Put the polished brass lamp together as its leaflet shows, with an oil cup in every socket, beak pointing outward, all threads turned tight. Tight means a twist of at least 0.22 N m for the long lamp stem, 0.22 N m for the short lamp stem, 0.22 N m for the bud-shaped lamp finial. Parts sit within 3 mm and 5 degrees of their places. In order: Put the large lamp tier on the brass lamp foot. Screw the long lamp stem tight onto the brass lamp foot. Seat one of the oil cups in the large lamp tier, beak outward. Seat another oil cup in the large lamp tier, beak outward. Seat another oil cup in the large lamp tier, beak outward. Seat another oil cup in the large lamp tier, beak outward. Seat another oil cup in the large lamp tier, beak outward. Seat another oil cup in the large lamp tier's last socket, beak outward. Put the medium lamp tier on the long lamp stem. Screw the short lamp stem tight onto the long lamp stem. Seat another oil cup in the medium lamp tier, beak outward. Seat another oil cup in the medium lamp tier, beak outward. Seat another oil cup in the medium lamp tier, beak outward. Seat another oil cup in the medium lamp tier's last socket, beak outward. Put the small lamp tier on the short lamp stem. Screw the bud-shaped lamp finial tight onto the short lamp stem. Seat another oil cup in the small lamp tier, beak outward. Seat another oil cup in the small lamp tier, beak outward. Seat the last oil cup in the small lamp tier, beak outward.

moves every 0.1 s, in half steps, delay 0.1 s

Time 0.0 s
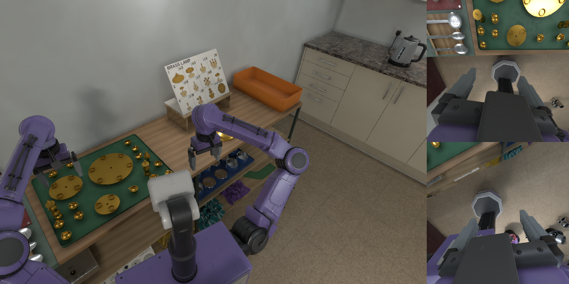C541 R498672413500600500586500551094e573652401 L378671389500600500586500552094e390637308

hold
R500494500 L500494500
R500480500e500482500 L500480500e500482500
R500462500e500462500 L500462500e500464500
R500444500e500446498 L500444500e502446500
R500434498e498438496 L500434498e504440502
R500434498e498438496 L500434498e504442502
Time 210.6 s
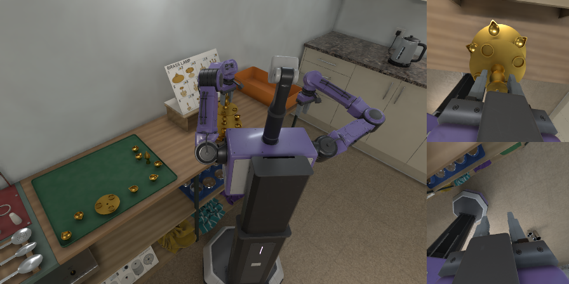C541 R631702542500600500588500548042e684663479 L525700560500600500575500567043e501623483

L500498500502538500500
L500500500500578500500e465506509
L502500500500608500492
L502500500500628500500
L502500500500636500500
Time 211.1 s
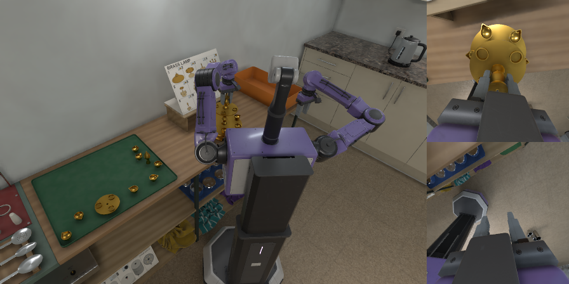C541 R631702542500600500588500548042e684663479 L525700560500600500597500524035e495624484

L502500500500640500500e445526518
L502500500500640500500
L502500500500640500500
L502500500500640500500
L502500500500640500500e455534521
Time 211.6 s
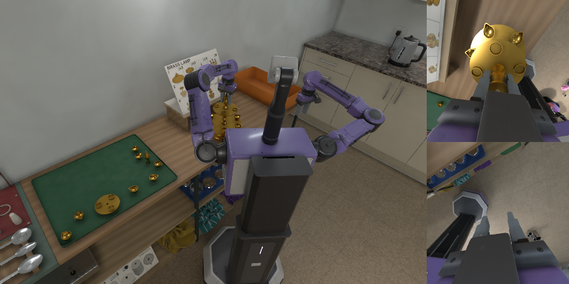C541 R631702542500600500588500548042e684664479 L525700560500600500575500434035e485629488

L502500500500640500500
L502500500500640500500
L502500500500640500500e463540521
L502500500500638500500
L502500500500638500500
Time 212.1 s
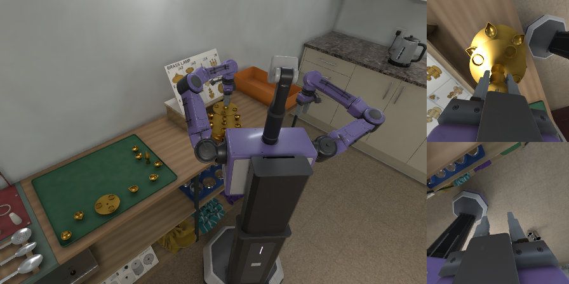C541 R631702542500600500588500548042e684663479 L525700560500600500487500401035e477636492

L502500500500638500500e473542520
L502500500500640500500
L502500500500640500500
L502500500500640500500e481544517
L502500500500640500500
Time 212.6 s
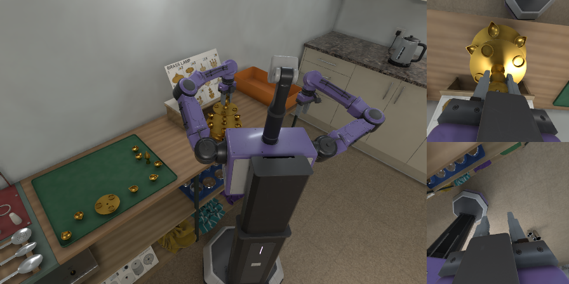C541 R631702542500600499588500548042e684663479 L525700560500600500411500454035e473644495

L502500500500640502500
L502500500500640502500e487544515
L502500500500640502500
L502500500500638502500
L502500500500636502500e493544515
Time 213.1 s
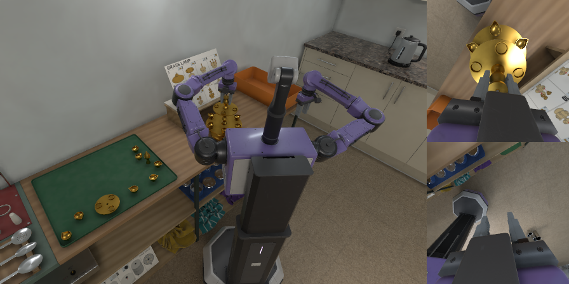C541 R631702542500600500588500548042e684663479 L525700560500600500412500547035e470653498

L502500500500618500500
L502500500500594500500
L502500500500558500500
L502500500500530500500
hold
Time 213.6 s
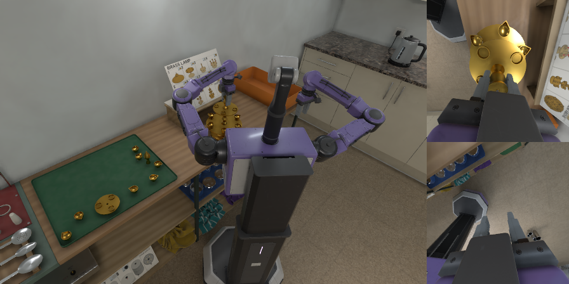C541 R631702542500600500588500548042e684663479 L525700560500600500453500589035e469658499

hold
hold
hold
L502500500500478500511
L502500500500454500500
L500500500500418500500
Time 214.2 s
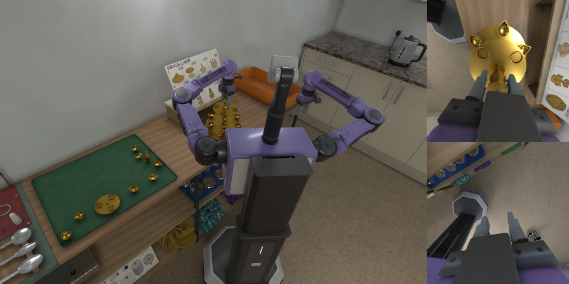C541 R631702542500600499588500548042e684663479 L525700560500600500448500585046e469657499

L500498500500392500500e505470492
L498498498500372500500
L500500500500366500500
L500500500500362500500
L500500500500362500500e513460487
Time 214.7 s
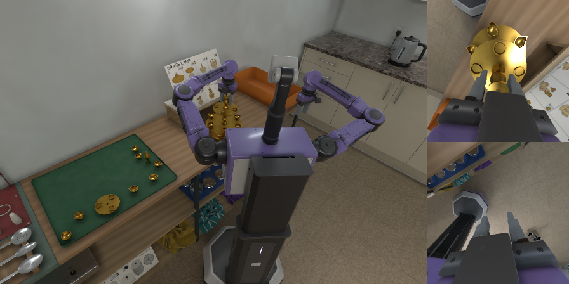C541 R631702542500600499588500548042e684663479 L525700560500600500402500519046e471650497

L500498500500362498500
L498498500500362498500
L498498500500362500500e517462485
L500498500500362500500
L500500500500362500500
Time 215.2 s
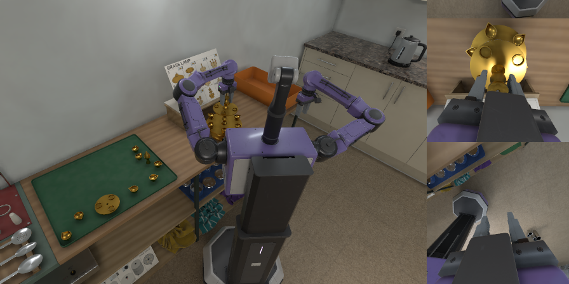C541 R631702542500600499588500548042e684663479 L525700560500600499428500430046e474642494

L500500500500362500500
L500500500500362500500e527462482
L500498500500362500500
L500498500500362500500
L500500500500364500500
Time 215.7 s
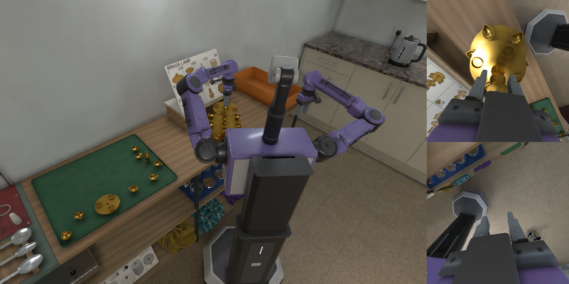C541 R631702542500600499588500548042e684664479 L525700561500600500516500401046e480634491

L498500500500364500500e535466481
L498500498500362500500
L498498498500362500500
L500498500500362500500
L500498500500362500500e547476483
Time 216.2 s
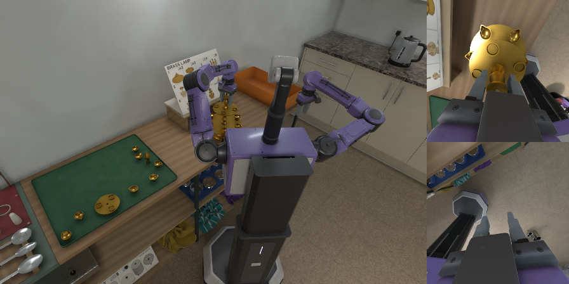C541 R631702542500600499588500548042e684663479 L525700560500600500590500456046e488627487

L500500500500362500500
L500500500500362500500
L498500500500366500500
L498498500500384500500
L500498500502408500500
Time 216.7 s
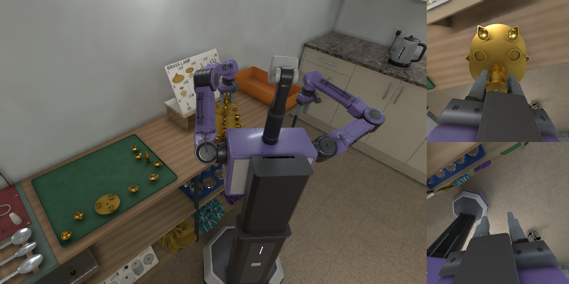C541 R631702542500600499588500548042e684664479 L525700560500600500589500546046e498623484

L500498500502436500500
L500500500500464500484
L498500500500502500500
L500500500500538500500e478504508
L500500500500578500500
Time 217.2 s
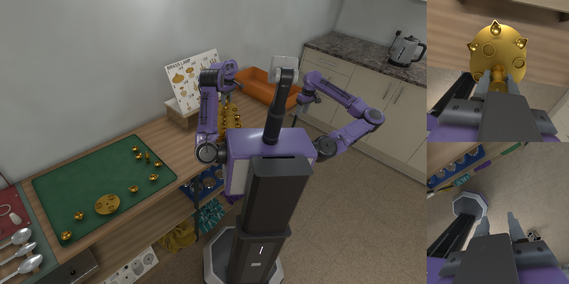C541 R631702542500600500588500548042e684664479 L525700560500600500577500564035e501623483

L500500500500608500493
L500500500500628500500
L502500502500636500500
L502500502500638500504
L502500502498640500500e445530522
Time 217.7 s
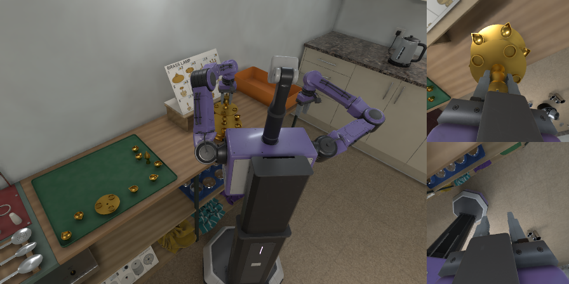C541 R631702542500600500588500548042e684664479 L525700560500600501599500486035e492625486

L502500500498640500500
L502500500498640500500
L502502500500640498500
L502502500500640498500
L504502500500640498500e459540521
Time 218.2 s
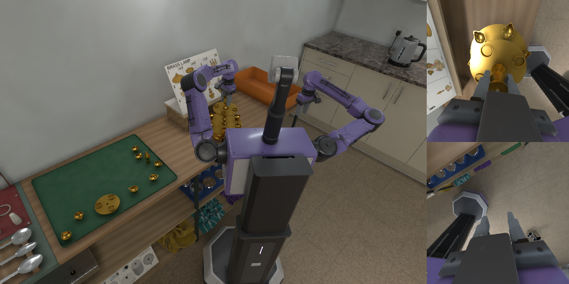C541 R631702542500600500588500548042e684663479 L525700560500600501544501410035e482631489

L502502500498638500500
L502500500498638500500
L502500500498638500500e471544520
L502500500500640500500
L502500500500640500500
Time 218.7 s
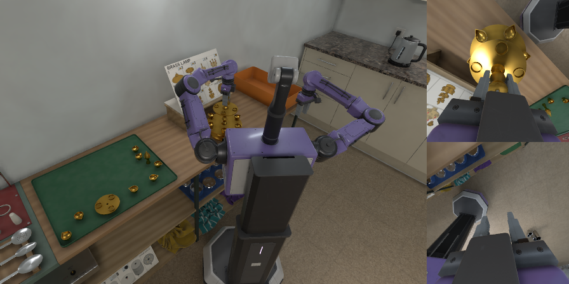C541 R631702542500600500588500548042e684664479 L525700560500600500451500413035e475640493

L502500500500640500500e477544518
L502500500500640500500
L502500500500640500500
L502500500500640500500
L502500500500640500500e487544515
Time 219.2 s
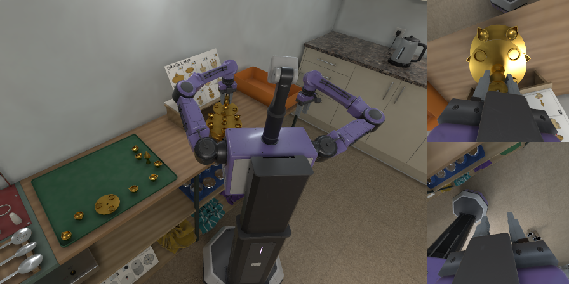C541 R631702542500600500588500548042e684663479 L525700560500600500400500491035e471648496

L502502500500638500500
L502502500500638500500
L502502500500636500500e493546515
L502500500500618500500
L502500500500594500500
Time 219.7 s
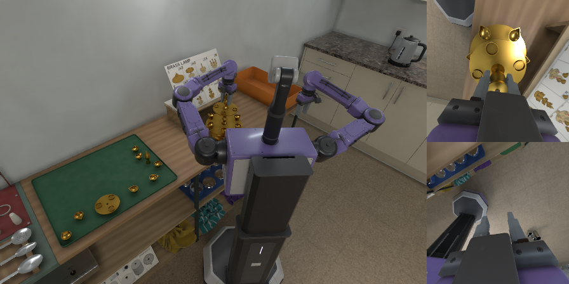C541 R631702542500600500588500548042e684664479 L525700560500600500434500575035e469656499

L502500500500558500500
L500500500500530500500
hold
hold
hold
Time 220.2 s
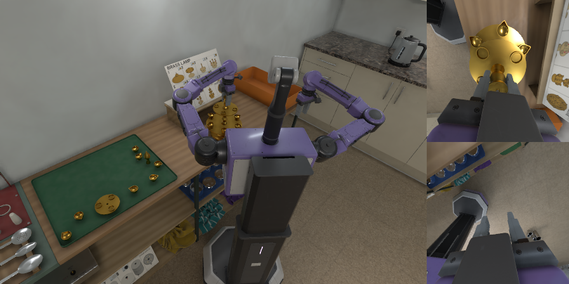C541 R631702542500600500588500548042e684664479 L525700560500600500456500590035e469658499

hold
L502500500500478500511
L502500500500452500500
L502500500500414500500e504476494
L500500500500386500500
L500500498500366500500
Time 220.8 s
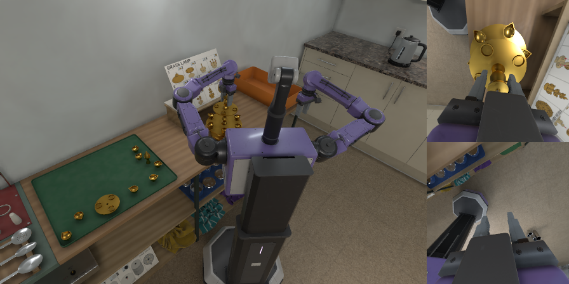C541 R631702542500600499588500548042e684663479 L525700560500600500426500567046e470655499

L498500500500358500500e507462487
L500500500500356498500
L500500500500356498500
L500500500500354500500
L500498500500354500500
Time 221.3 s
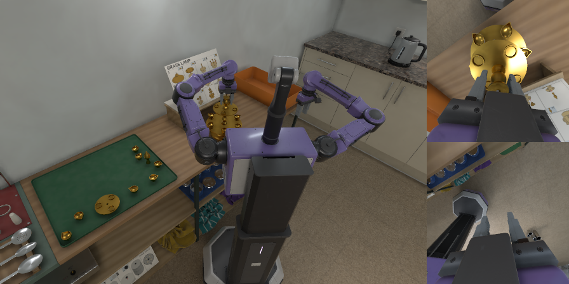C541 R631702542500600499588500548042e684663479 L525701561500600500401500484046e471649497

L500498500500354500500e519458483
L500498500500356500500
L498500500500356500500
L498500500500356500500e527460482
L498498500500354500500
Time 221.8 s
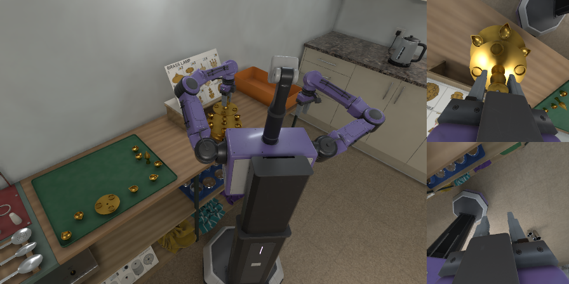C541 R631702542500600499588500548042e684663479 L525701561500600500461500408046e475640493

L500498498500354500500
L500498500500354500500e537462481
L500500500500356500500
L500500500500356500500
L498500500500356500500
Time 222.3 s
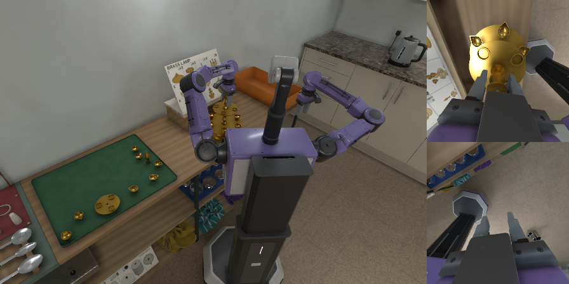C541 R631702542500600499588500548042e684664479 L525701560500600500565500424046e484630489

L498498500500354500500e547470483
L498498500500354500500
L500498500500354500500
L500500500500354500500
L500500500500356500500
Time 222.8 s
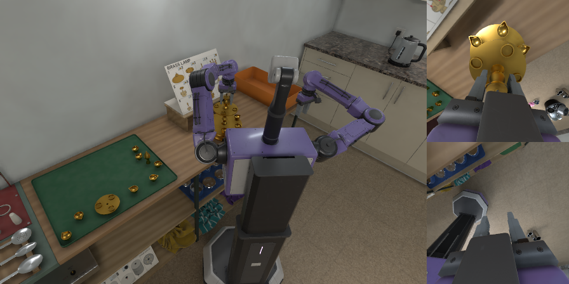C541 R631702542500600499588500548042e684663479 L525700560500600500599500515046e495625485

L500500500500360500500e549486485
L500498500500378500500
L498500500500402500500
L498500500500432500500
L498500500500462500483
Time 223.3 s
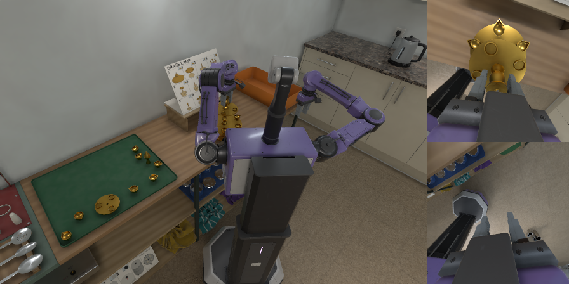C541 R631702542500600499588500548042e684663479 L525700561500600500561500579046e502623483

L500498498500502500500
L500500500502538500500
L502500500500580500500
L502500500500612500500
L502500500500632500490
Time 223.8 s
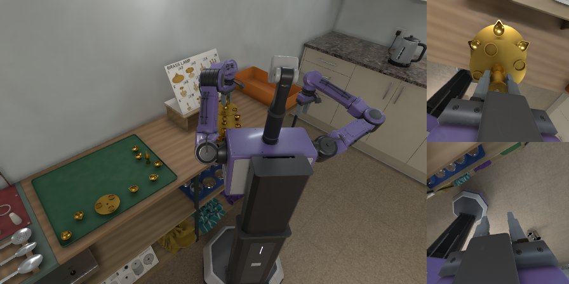C541 R631702542500600500588500548042e684663479 L525700560500600500572500569036e502623483

L502500500500642500500e441518516
L502500500500644500500
L502500500500644500500
L502500500500642500500
L502500500498642500500
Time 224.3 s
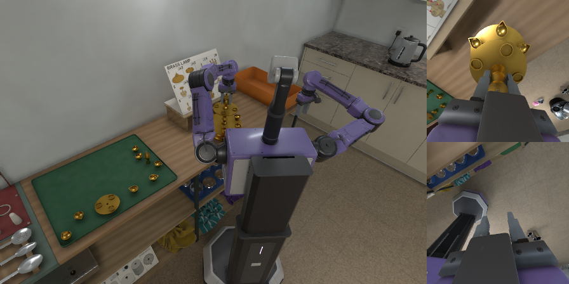C541 R631702542500600500588500548042e684664479 L525701560499600501598501479035e492626486

L502500500498644500500e447534522
L502500500498644500500
L502500500498644500500
L502500500498642498500
L502500500498642498500e461542521
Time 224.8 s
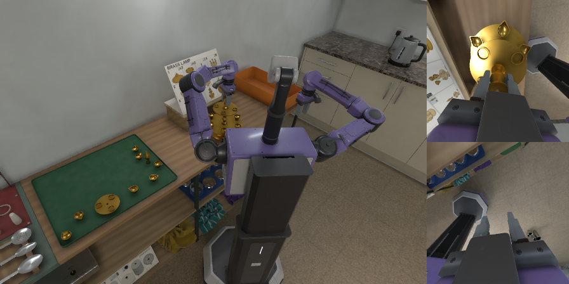C541 R631702542500600500588500548042e684663479 L525701560499600501536501407035e482632489

L502500500498642500500
L502500500498644500500
L502500500498644500500e473546520
L502500500498644500500
L502500500498642500500
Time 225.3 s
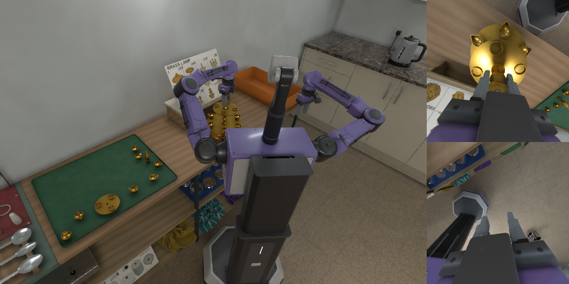C541 R631702542500600500588500548042e684663479 L525701560500600501434501425035e474642494

L502500500498632502500e483544517
L502500500500618502500
L502500500500600502500
L502500500500586502500
L502500500500576502500
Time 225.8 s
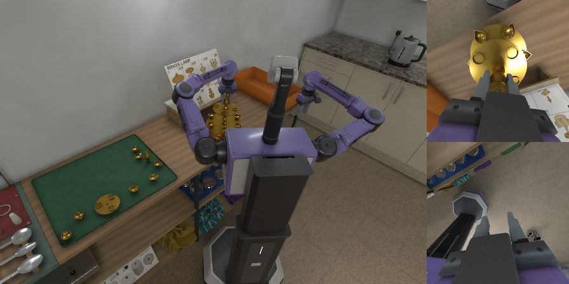C541 R631702542500600500588500548042e684663479 L525701560501600500400501496035e470649496

L502500500500570502500
L502500500498570502500
L502500498498572500500e497526510
L502500500498570500500
L502500500500572500500
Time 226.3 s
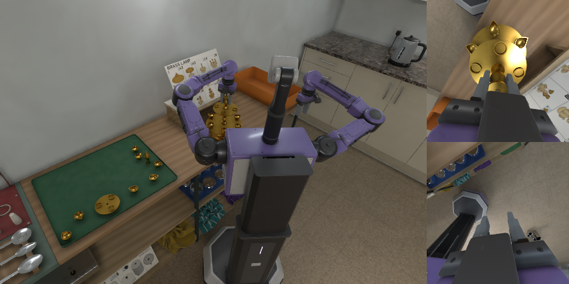C541 R631702542500600499588500548042e684663479 L525701561500600500409500542035e470653498

L502500500500572500500
L500500498500570500500
L500500498500550500500
L502500500500530500500
hold
